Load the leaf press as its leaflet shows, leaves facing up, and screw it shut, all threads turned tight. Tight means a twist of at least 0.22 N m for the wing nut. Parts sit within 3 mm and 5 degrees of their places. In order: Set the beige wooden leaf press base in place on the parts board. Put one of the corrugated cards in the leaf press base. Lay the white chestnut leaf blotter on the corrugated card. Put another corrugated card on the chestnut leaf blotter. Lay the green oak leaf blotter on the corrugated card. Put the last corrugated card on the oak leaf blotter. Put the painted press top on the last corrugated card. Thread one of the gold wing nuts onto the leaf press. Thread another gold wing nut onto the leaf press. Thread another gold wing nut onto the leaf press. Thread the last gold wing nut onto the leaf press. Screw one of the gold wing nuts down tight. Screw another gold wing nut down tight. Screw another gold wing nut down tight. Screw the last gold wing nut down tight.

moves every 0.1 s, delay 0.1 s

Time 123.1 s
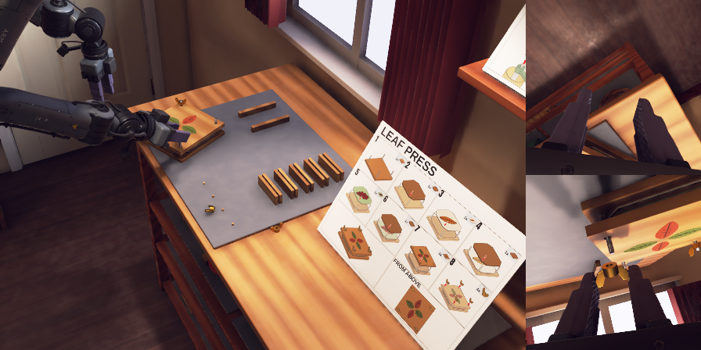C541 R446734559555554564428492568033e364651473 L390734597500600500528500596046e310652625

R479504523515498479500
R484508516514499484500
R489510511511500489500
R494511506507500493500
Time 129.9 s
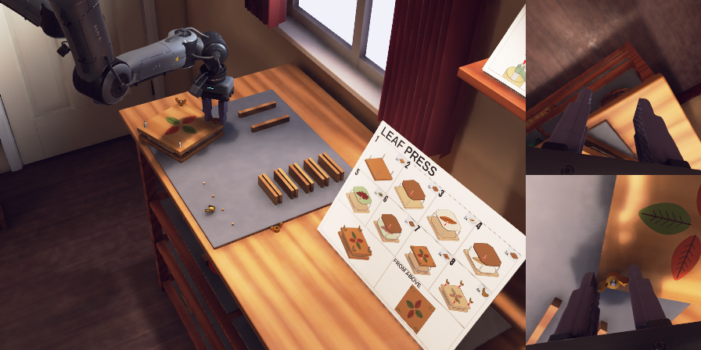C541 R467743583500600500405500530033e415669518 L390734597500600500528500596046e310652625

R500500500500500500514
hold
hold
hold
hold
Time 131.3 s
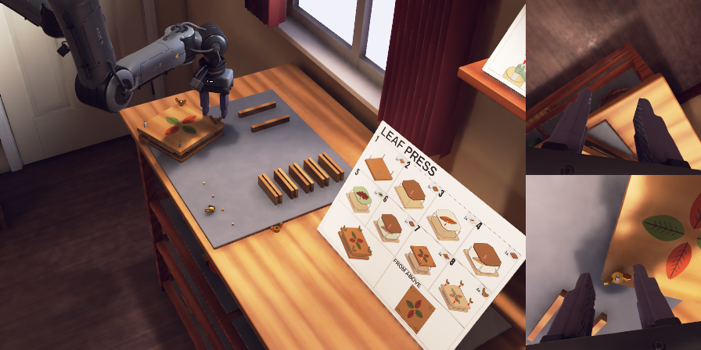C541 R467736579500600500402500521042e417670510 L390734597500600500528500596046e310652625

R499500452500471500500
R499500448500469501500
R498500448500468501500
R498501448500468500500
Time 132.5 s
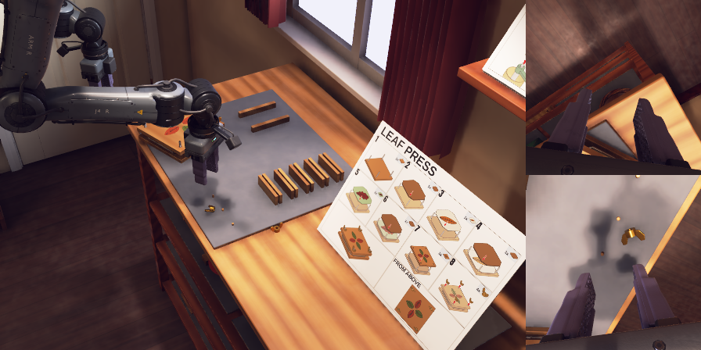C541 R466737514500600500459500409042e381664489 L390734597500600500528500596046e310652625

R499519488499493500500e501501500
R500515496e503501497
R500509498
R501503500
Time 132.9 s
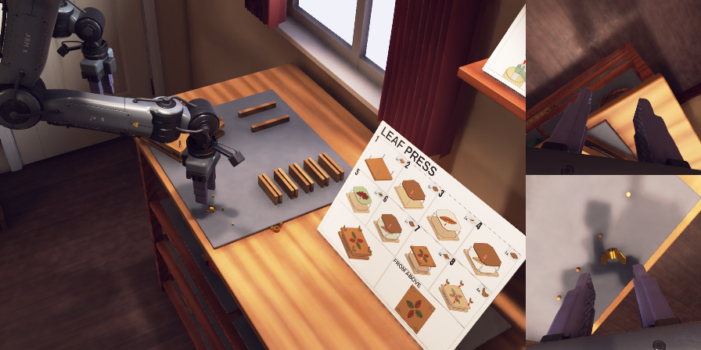C541 R465744508500600500472500404042e381664490 L390734597500600500528500596046e310652625

R500501501500500500500
hold
R500500500
R500501500499500500500
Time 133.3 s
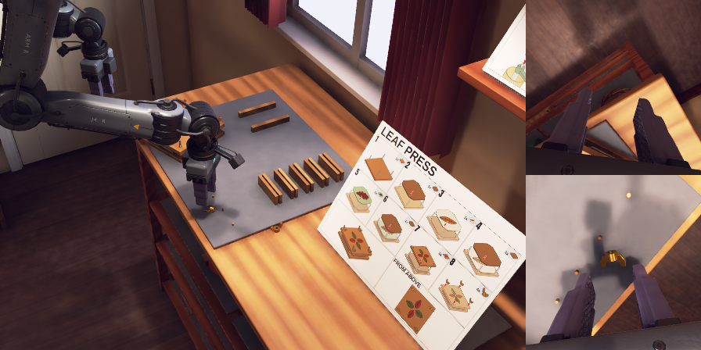C541 R465745508500600500472500404042e381664489 L390734597500600500528500596046e310652625

R500503500497499501500
R500508500496498501500
R500513500494498502500
R499516499494499502500
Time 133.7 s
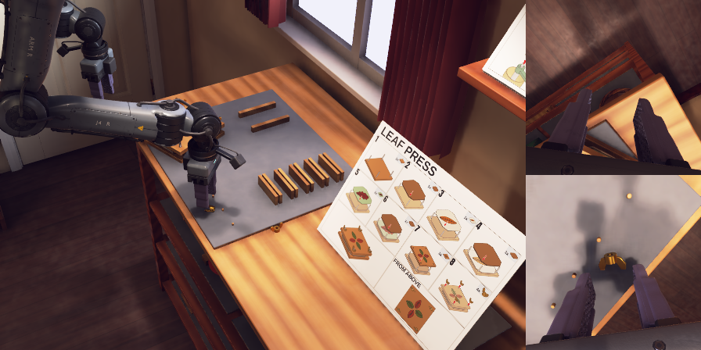C541 R465748508499600495474494404042e384665485 L390734597500600500528500596046e310652625

R500516499497499501500
R499514500499499500500
R500510500
R501505500
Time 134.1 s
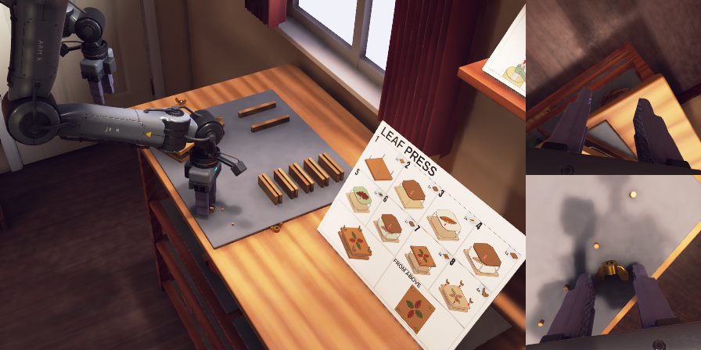C541 R465754507498599490475489404042e390666479 L390734597500600500528500596046e310652625

hold
hold
hold
R500501501500500500497
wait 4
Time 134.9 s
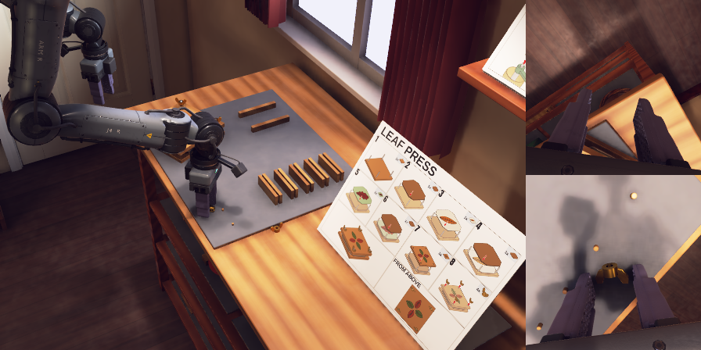C541 R465755507498599490475490404040e390666479 L390734597500600500528500596046e310652625

R500501500500500500497
hold
R500501500500501500497
hold
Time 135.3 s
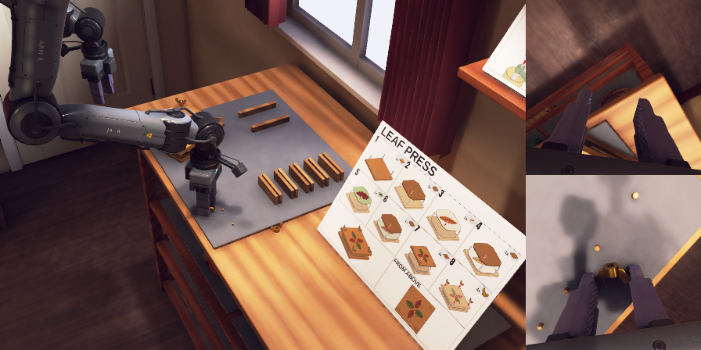C541 R465755508497599490475490404035e390666480 L390734597500600500528500596046e310652625

R500501499500500500497
hold
hold
hold
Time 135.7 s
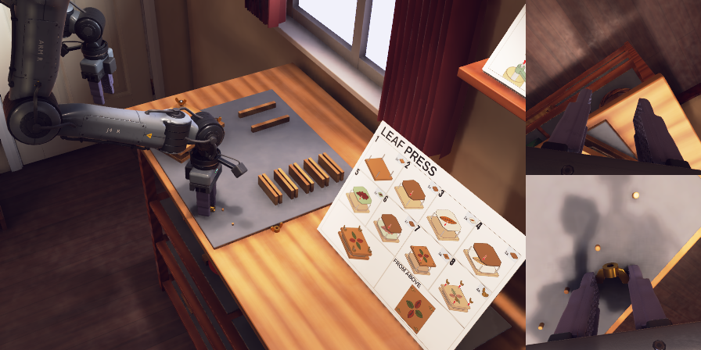C541 R465755508497600491475490404033e390666480 L390734597500600500528500596046e310652625

Re507499489
Re512499482
R500501499499500500500e514499482
Re515499484
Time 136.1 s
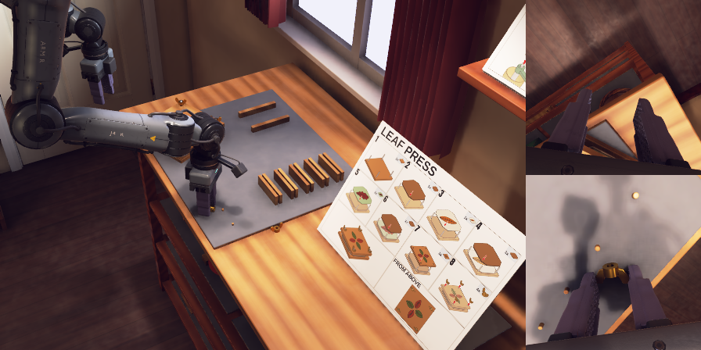C541 R465755508498600491475490404033e392666476 L390734597500600500528500596046e310652625

Re517498484
Re519498483
Re522497482
Re524496482
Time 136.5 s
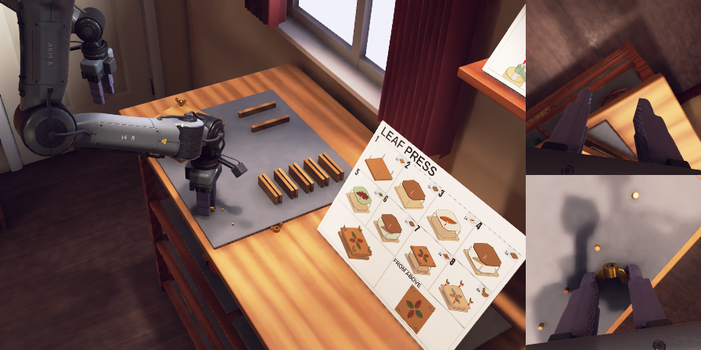C541 R465755508498600490475490404033e401665468 L390734597500600500528500596046e310652625

R500501500e527495482
Re528494482
R500498499e519496488
R500494499
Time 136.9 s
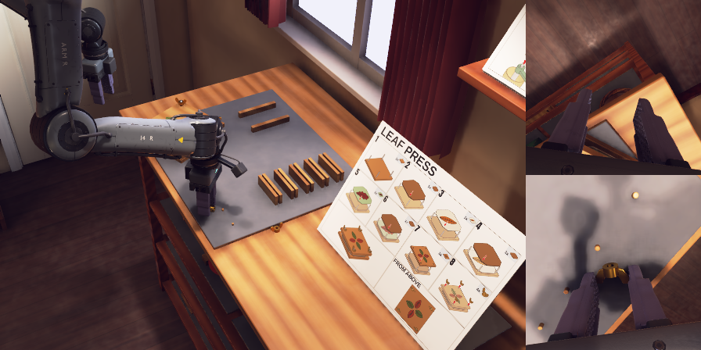C541 R465755508497599490475490404033e410663462 L390734597500600500528500596046e310652625

R500487501500501500500
R499480502500502500500
R498475506501508499500
R496473511502515498500
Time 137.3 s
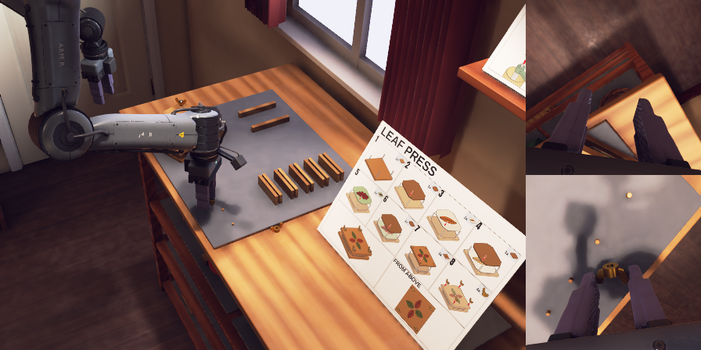C541 R465746509498600491469491405033e405664466 L390734597500600500528500596046e310652625

R492477519506523495500
R489483526510531493500
R486489532515535492500
R485494539519535491500e487476456
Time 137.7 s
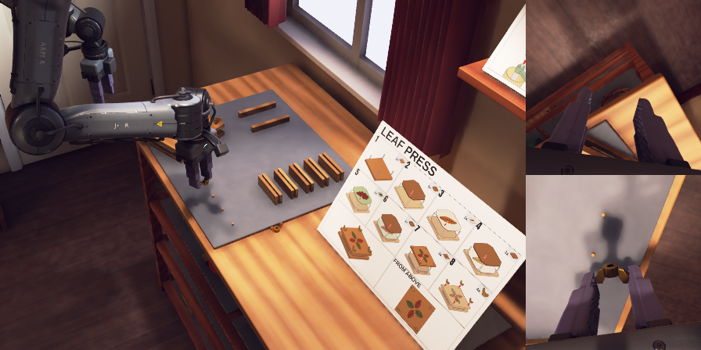C541 R462739517504600502437504423033e395664469 L390734597500600500528500596046e310652625

R482497542524535490500e493473453
R480497544530535490500e477476473
R479496544534535492500
R480495543535533494500
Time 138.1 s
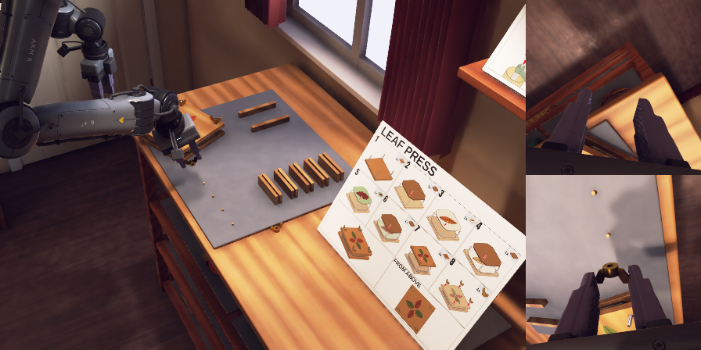C541 R453737536526591533410535473033e387654454 L390734597500600500528500596046e310652625

R481495541537531496500
R480495540539528499500
R479496539541524502500
R479496537542521503500
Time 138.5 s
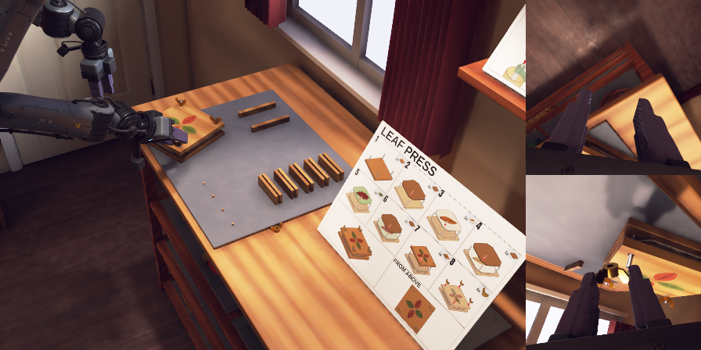C541 R445735554549563560413534536033e368650464 L390734597500600500528500596046e310652625

R480498533539515502500
R482501528534509499500
R487505521526505496500
R489509515518502493500
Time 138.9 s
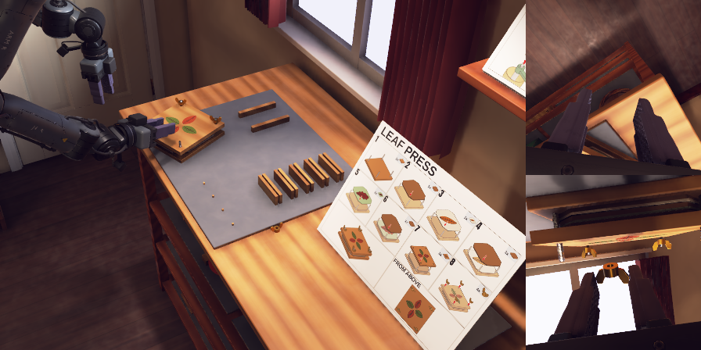C541 R437735567562526574423504563033e366653476 L390734597500600500528500596046e310652625

R493511510512500493500
R497511504507499495500
R499509501
R499506500500500499515
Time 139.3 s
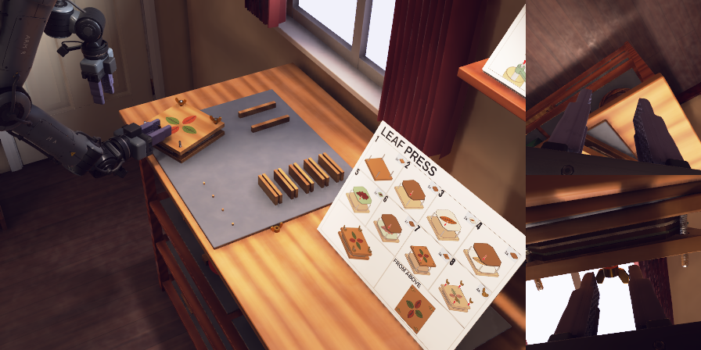C541 R434740571564509576423500564033e374660483 L390734597500600500528500596046e310652626

R499503500500500500500
hold
R501501500
hold
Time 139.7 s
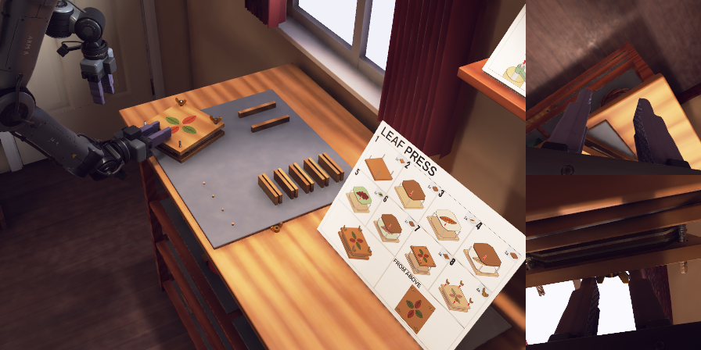C541 R434741571564508576423500564037e375661484 L390734597500600500528500596046e310652625

hold
hold
R500500500497500502500
R499500500494500504500
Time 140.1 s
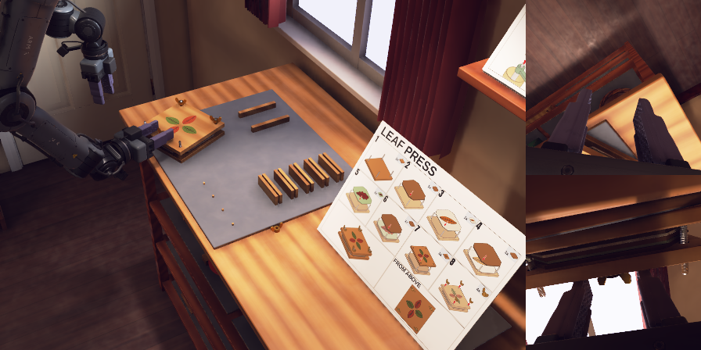C541 R434741571564509576423500564048e376661484 L390734597500600500528500596046e310652625

R499500500488500508500
R499499500480499513500
R500500499474499517500
R500501498471499520500
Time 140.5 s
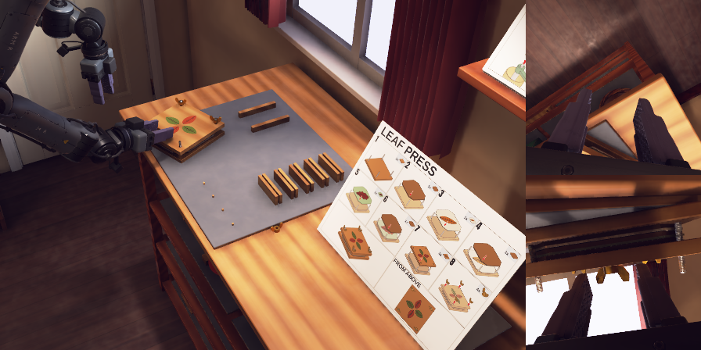C541 R434741571560536572422504563048e367656481 L390734597500600500528500596046e310652625

R499502499469498521500
R499503499468497522500e492498522
R499504499469496523500e514514519
R499505499470496523500e529524523
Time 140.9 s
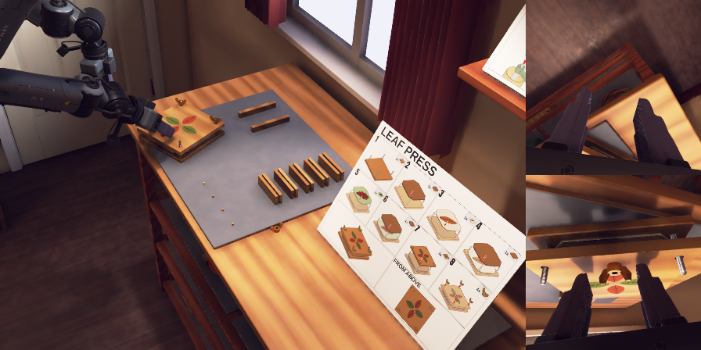C541 R434742570539580545419507558048e359651487 L390734597500600500528500596046e310652625

R499505499472496522500e543531529
R497505501475497520500e561535527
R499505500479497517500e566530523
R501504498485498512500e553519519
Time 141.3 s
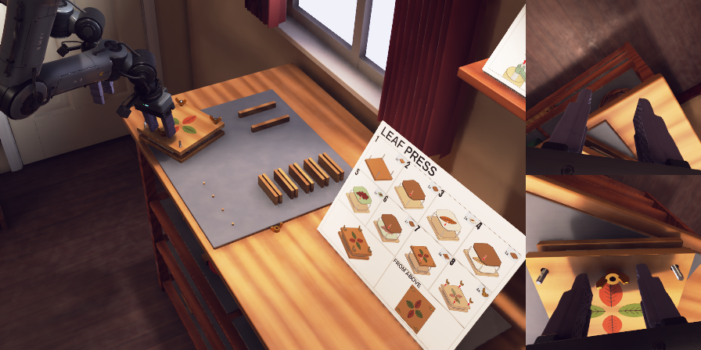C541 R433743570509599511414502551048e377663497 L390734597500600500528500596046e310652625

R501503499491499507500e533510513
R500503498
hold
hold
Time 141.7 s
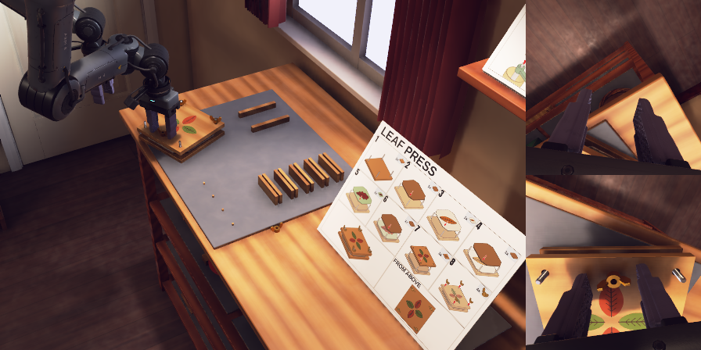C541 R433744570500600501413500550048e391668502 L390734597500600500528500596046e310652625

hold
hold
R500500500499500500460
R500500500499500500460
R501500500500500500460
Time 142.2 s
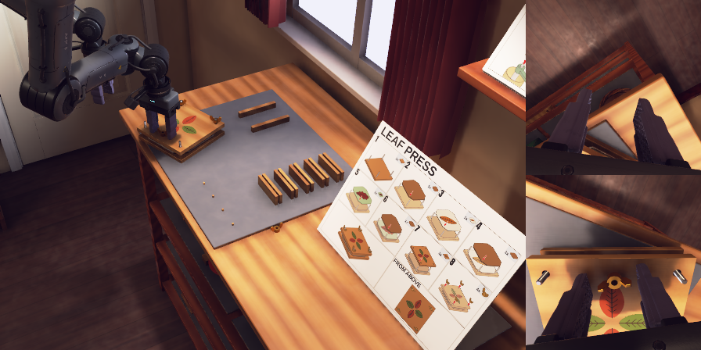C541 R433744570500600500413500550048e392668502 L390734597500600500528500596046e310652625

hold
R500500500500500500462
hold
hold
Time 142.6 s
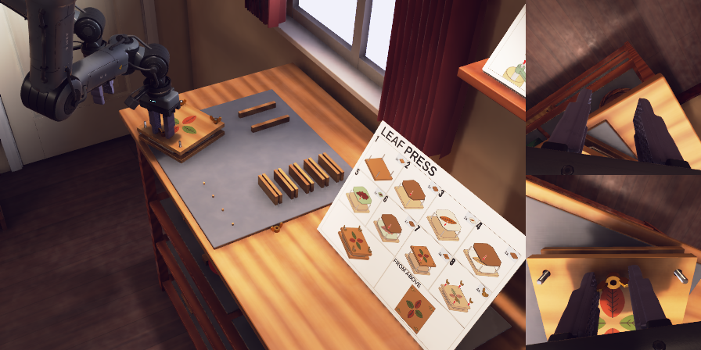C541 R433744570500600500413500550033e393669502 L390734597500600500528500596046e310652625

R500496500
R500490500
R501482501e527506490
R499477502500499500500e546507485
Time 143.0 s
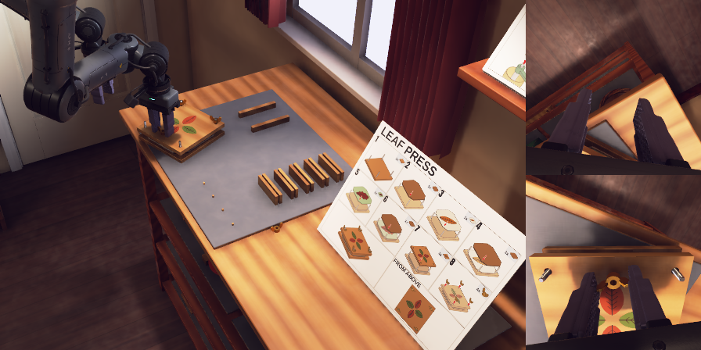C541 R433742570500600500413500550033e395669501 L390734597500600500528500596046e310652625

R495481504500497500500e547505487
R490488506500496501500e535502493
R483494511500493501500e519501498
R479498515500490500500e506500501
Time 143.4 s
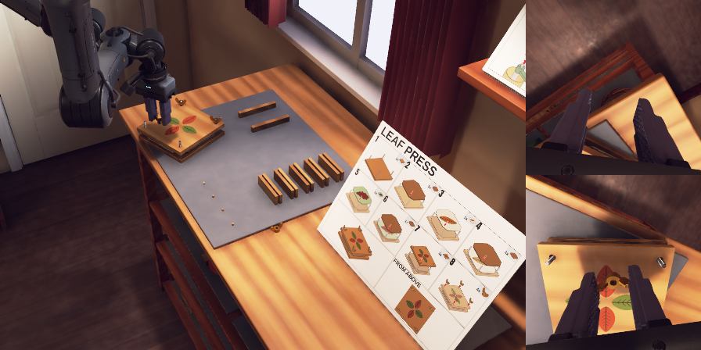C541 R431734571500600500412500547033e412671496 L390734597500600500528500596046e310652625

R479500515500490500500e499499504
R480501514500491501500e495499506
R485502511500494500500
R491501507500496500500
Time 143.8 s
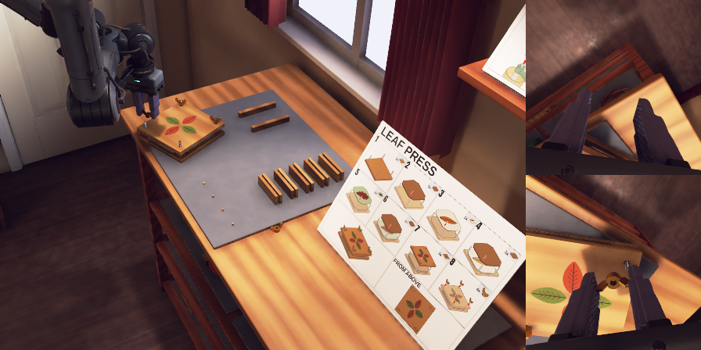C541 R422734578500600499406500533033e414671498 L390734597500600500528500596046e310652625

R497500503
hold
hold
R499502499
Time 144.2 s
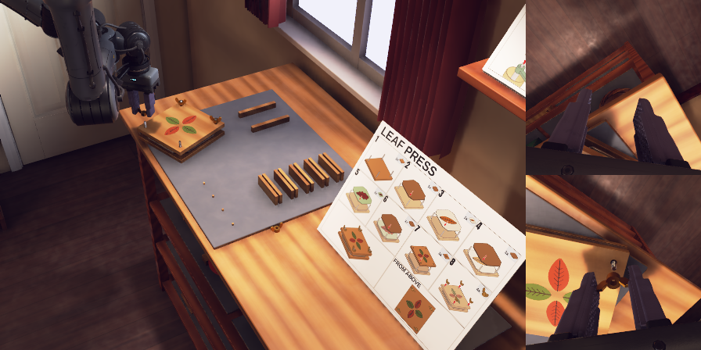C541 R419735579500600499405500530033e413671500 L390734597500600500528500596046e310652625

R499504498
R499507497
R500510497
R499511499
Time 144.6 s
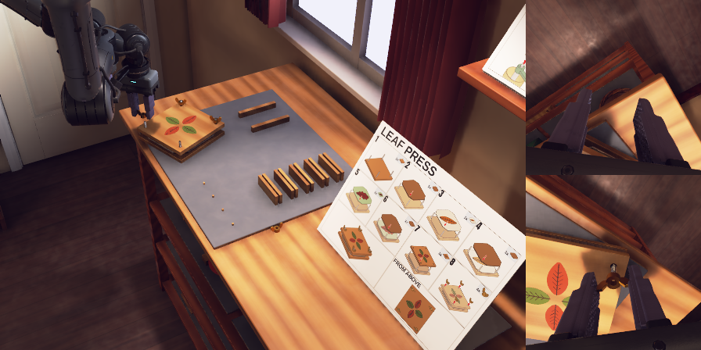C541 R419736579500600499405500530033e410671499 L390734597500600500528500596046e310652625

R499511500
R500510500
R501510499
R501511500
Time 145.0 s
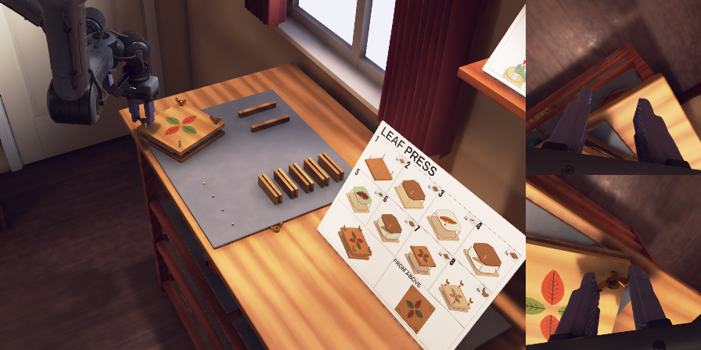C541 R419740578500600499405500530033e404671499 L390734597500600500528500596046e310652625

R500509501
R500506502
hold
hold
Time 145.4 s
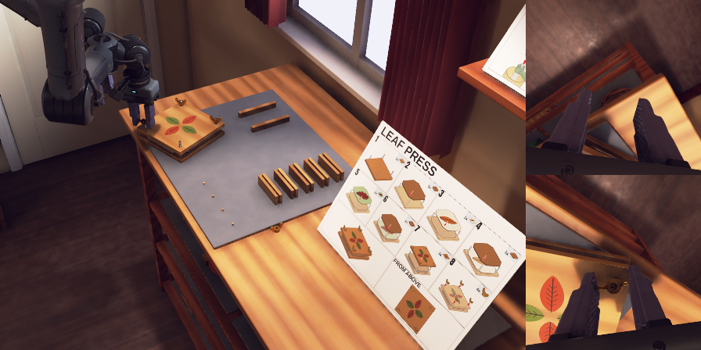C541 R419743577500600499405501530033e402671499 L390734597500600500528500596046e310652625

hold
R500501502
R500498501
R500494501
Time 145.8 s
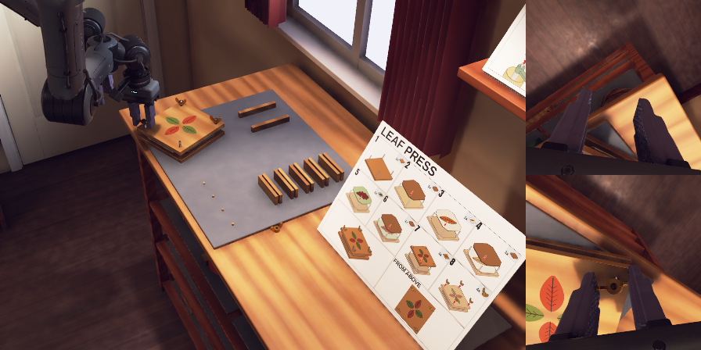C541 R419743578500600499405501530033e402671499 L390734597500600500528500596046e310652625

R500489500
R500487500
R500488500
R500491499
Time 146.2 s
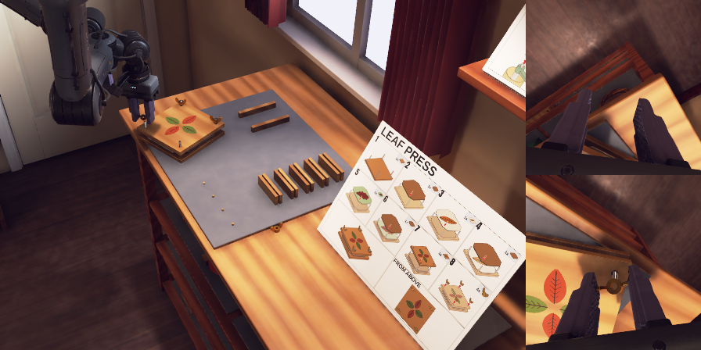C541 R419739578500600499405501530033e407671498 L390734597500600500528500596046e310652625

R500495499
R500498500
hold
hold
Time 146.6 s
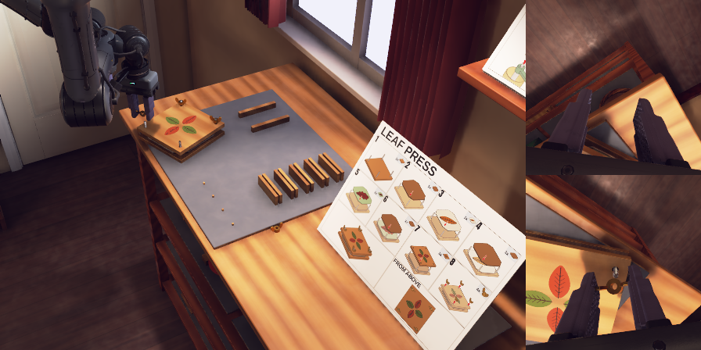C541 R419736578500600499405500530033e411671498 L390734597500600500528500596046e310652625

hold
R502500499501496500500
R504500497501490500500
R507500493500481500500
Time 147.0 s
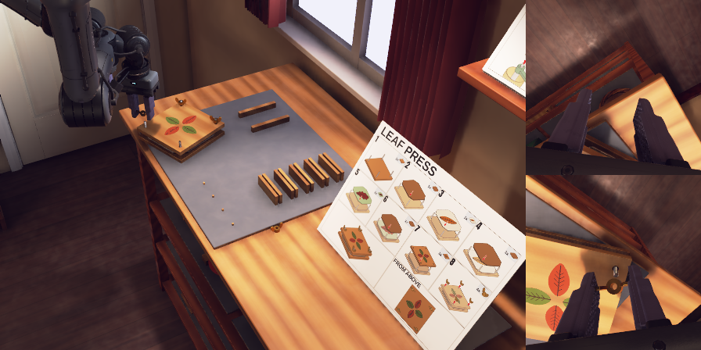C541 R419736578500600500403500526033e410671497 L390734597500600500528500596046e310652625

R511500490499473500500
R514501487497467499500
R516501486494462498500
R517501486491460495500
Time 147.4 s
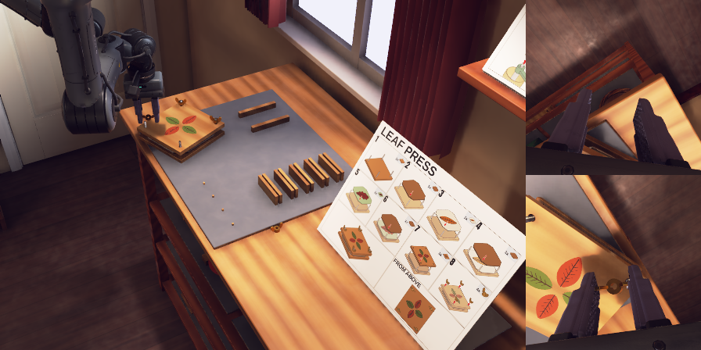C541 R424736573502600497402501482033e414671491 L390734597500600500528500596046e310652625

R517501486490460492500
R517501485490461490500
R517500486491461489500e548488498
R518500487493460487500e550484499
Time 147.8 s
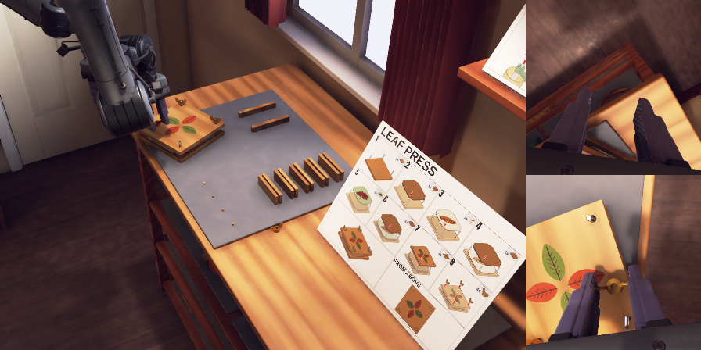C541 R432737566521597488431506428033e432669488 L390734597500600500528500596046e310652625

R518501488495461486500e552479500
R517501488497465486500
R515500489499470486500
R512500490500479487500
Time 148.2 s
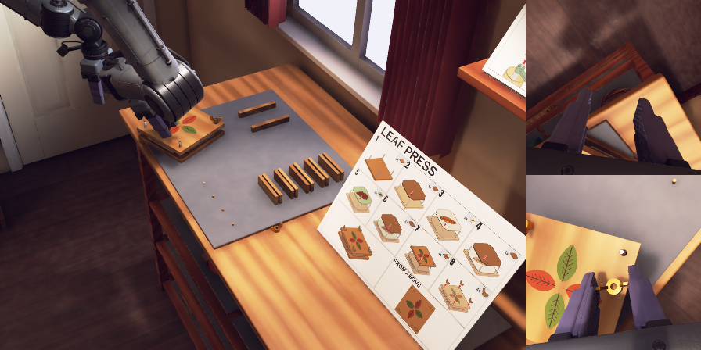C541 R440737561548588503488510401033e462656492 L390734597500600500528500596046e310652625

R509500492500487490500
R504501495500494493500
R502500498500499495500
R501500500
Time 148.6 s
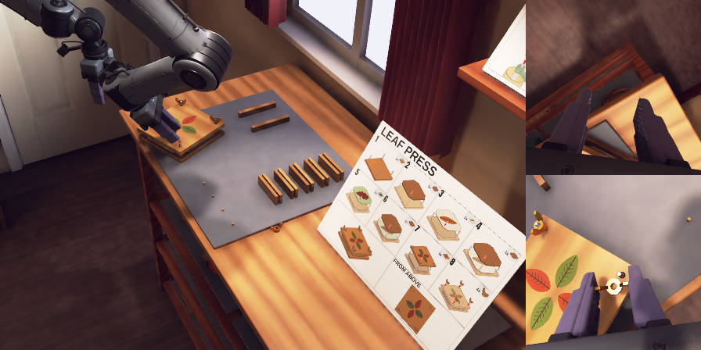C541 R443737558557582510501511401033e470650501 L390734597500600500528500596046e310652625

R500500500
hold
hold
R501500500
R503501500
